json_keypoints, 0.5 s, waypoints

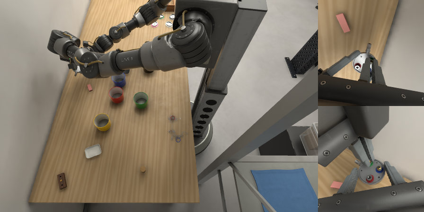R 673 53 894, 68 62 -39, 73 -64 23, 64. L 681 73 912, 30 -5 -95, 95 11 29, 6. Base. Camera 96 702 1724, 8 -49 -87, -99 -16 1
{"right": {"points": [591.5, -21.4, 941.5, 642.0, 80.5, 884.6, 703.3, 26.4, 904.1]}, "left": {"points": [645.5, 79.2, 1026.6, 693.5, 74.7, 916.0, 668.5, 71.9, 908.4]}, "base": [0.0, 0.0, 0.000]}

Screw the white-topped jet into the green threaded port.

{"right": {"points": [591.2, -22.2, 941.6, 645.4, 76.4, 885.9, 699.4, 28.7, 903.2]}, "left": {"points": [645.2, 78.1, 1027.2, 696.5, 75.7, 917.5, 664.9, 71.1, 907.9]}}
